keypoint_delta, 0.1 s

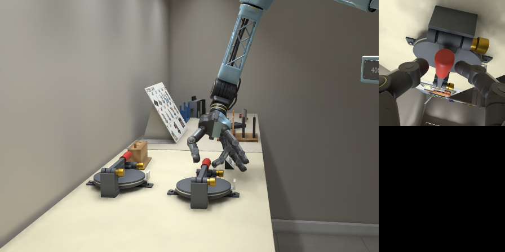R 56 355 1400, -24 74 -63, 97 21 -13, 38, tips 0 -32 176, 30 125 157, 0 30 178, -30 124 158. Camera 1345, 0 17 99, 100 0 0

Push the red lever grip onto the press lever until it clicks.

R508474510495499501504501500t500498500i500500500m500502500r500500500
